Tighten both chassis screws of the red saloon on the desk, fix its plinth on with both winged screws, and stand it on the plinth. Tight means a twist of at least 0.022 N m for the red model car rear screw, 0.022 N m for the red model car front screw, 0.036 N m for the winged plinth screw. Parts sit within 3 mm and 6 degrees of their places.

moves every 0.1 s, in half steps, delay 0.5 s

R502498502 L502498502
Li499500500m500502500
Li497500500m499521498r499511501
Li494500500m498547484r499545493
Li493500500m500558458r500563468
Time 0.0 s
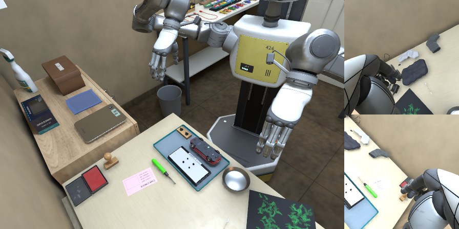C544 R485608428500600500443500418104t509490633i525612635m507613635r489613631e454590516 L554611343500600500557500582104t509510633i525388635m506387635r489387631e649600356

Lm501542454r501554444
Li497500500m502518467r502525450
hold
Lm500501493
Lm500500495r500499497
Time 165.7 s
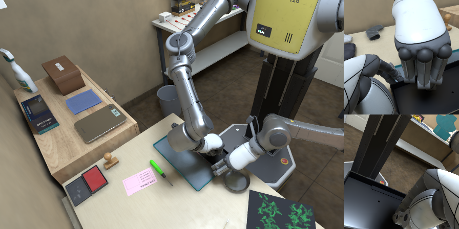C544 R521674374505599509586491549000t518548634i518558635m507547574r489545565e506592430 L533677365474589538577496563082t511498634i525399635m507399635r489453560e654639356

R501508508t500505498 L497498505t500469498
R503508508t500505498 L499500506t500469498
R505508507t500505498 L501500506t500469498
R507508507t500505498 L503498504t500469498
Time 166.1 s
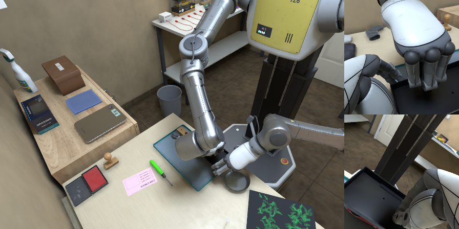C544 R521674374505599511578490562000t518548634i518558635m507547574r489545565e509591428 L533677366474589538577496563082t511498634i526400635m507399635r489453560e654639356

Rt500505498 L503498504t500469498
R505508505t500505498 L502498502t500469498
R505508503t500505498 L502498500t500469498
R504508501t500505499 L500498500t500469498
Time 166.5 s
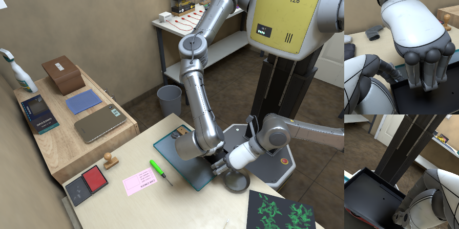C544 R520674374504599511578490562000t518548634i518558635m507547574r489545565e509591428 L533677366474589538577496563082t511498634i526399635m507399635r489453560e654639356

R502508502t500505499i501496499 L498500500t500469498
R501508504t500506498 L496498501t500469498
R499508504t499506498 L496498501t500469498
R499508506t499505498 L496498503t500469498
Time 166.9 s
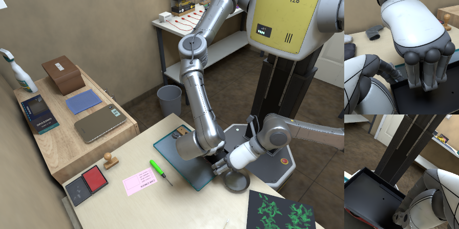C544 R521674374504599511578490562000t518548633i518558635m507547574r489545565e509592428 L533677366474589538577496563082t511498634i526399635m507399635r489453560e655639356

R499506508t499504499 L496498503t500469498
R499506508t499505499 L497498505t500469498
R500508510t499505498 L497498507t500469498
Rt499506498 Lt500469498
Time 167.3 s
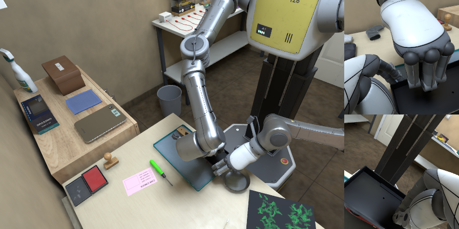C544 R521674373504599511578490562000t518548634i518558635m507547574r489545565e511592427 L533677365474589538577496563082t511498634i526399635m507399636r489453560e655639356

R506508509t499506498 L501498506t500469498
Rt499505498 Lt500469498
R505508505t499505498 L503500504t500469498
R505508505t499505498 Lt500469498
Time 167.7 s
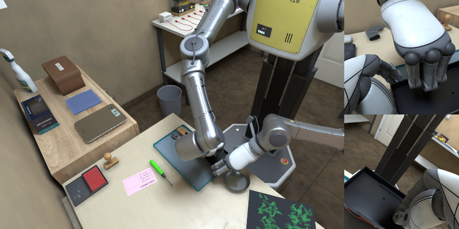C544 R520674373504599511578490562000t518548634i518558635m507547573r489545565e510592427 L532677365474589538577496563082t511498634i526399636m507399635r489453560e654639356

Rt499505498 Lt500469498
Rt499505498i500496499 Lt500469498
Rt499505498 Lt500469498
Rt499505499 Lt500469498
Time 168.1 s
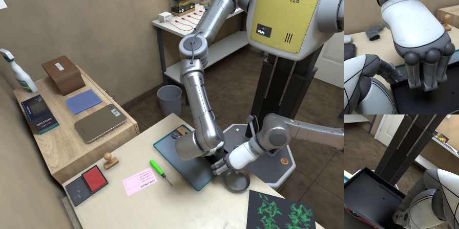C544 R520674374504599511578490562000t518548634i518558635m507547573r489545565e510592427 L533677366474589538577496563082t511498634i526399636m507399635r489453560e654639356

Rt500505498 Lt500469498i498516501
R503508506500504500500t500505498 Lt500469498
R501506506500522502500t500506498 Lt500469498
R501504506499546504500t500505498 Lt500469498
R499504506497578505500t499505498e410500574 Lt500469498
R499504508497602507500t499505498 Lt500469498
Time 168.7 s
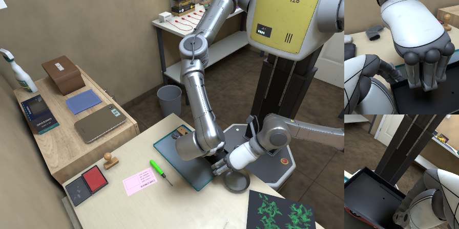C544 R521674374504599511578490562000t518548634i518558635m507547573r489545565e510592427 L533677366474589538577496563082t511498634i526399636m507399635r489453560e654639356

R500504510497612507500e394490611 Lt500469498
R502504510497614505500e409478602 Lt500469498
R503506508496602503500e432466584 Lt500469498
R503506508497590505500 Lt500469498
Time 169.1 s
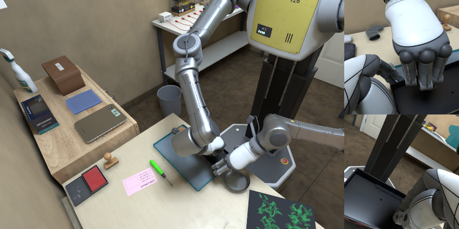C544 R521674373504600509593493535000t518549633i518558635m507547573r489545565e499591436 L533677365474589538577496563082t511498634i525399636m507399636r489453560e654639356

R503506506497580505500e472420515 Lt500469498
R501506506496562503500 Lt500469498
R503504508496546501500e494464499 Lt500469498
R510504508498538498500e484540544 Lt499470498
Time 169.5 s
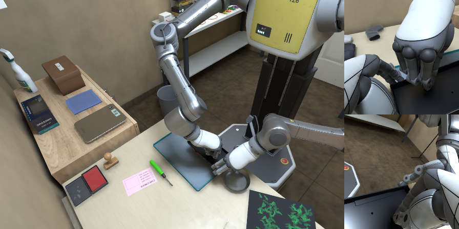C544 R520674374504600505592498460000t518549633i518558635m507547573r489545565e480585455 L533677366474589538577496563082t511497634i525399636m507399636r489453560e654639356

R510504508498536498500e483596570 Lt499470498
R503504508498538500500e491608573 L499498504t499469498
R503506506499548504500e505614568 Lt499469498
R507506503499574506500 Lt499469498
